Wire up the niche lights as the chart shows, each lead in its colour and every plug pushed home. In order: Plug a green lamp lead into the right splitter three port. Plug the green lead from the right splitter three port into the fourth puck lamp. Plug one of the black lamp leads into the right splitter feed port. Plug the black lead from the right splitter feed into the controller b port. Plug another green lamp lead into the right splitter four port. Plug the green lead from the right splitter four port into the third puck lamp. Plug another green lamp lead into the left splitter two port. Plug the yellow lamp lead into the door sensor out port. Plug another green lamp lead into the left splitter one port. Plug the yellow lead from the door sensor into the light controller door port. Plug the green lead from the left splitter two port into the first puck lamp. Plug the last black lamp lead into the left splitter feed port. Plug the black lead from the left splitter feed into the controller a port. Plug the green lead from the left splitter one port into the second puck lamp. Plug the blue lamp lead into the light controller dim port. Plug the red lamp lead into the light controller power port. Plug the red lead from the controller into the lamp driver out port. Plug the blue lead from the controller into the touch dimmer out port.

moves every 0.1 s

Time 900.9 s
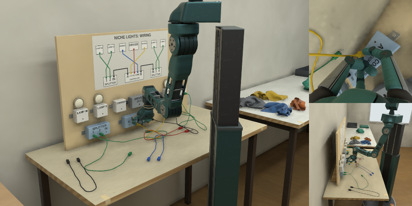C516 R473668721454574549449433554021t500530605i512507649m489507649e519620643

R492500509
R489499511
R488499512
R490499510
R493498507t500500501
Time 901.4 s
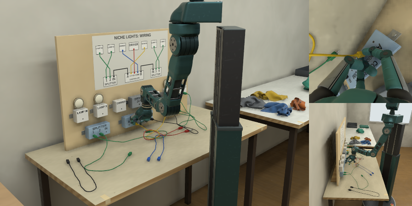C516 R470668724454575548449434555021t500530605i512507648m489507648e516618647

R498498502
R502498497
R503499496
Rt500500499
hold
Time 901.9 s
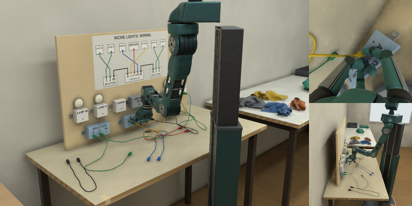C516 R471668723454574549449433554021t500530606i512507648m488507648e517619645

hold
R497499502
R493499506
R493499506
R494499505
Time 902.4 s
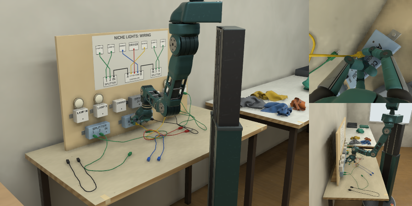C516 R470668723454574548449433554021t500530605i512507648m489507648e516619647

R496499504t500500501
R498499502
hold
Rt500500499
hold
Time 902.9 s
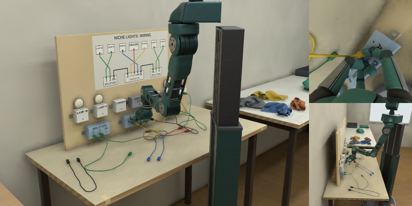C516 R471668723454574549449433554021t500530606i512507648m489507648e517619646

hold
Ri509505498m491505498
hold
Rt500500501i509505498m491505498
Ri510506498m490506498
Ri512507500m488507500
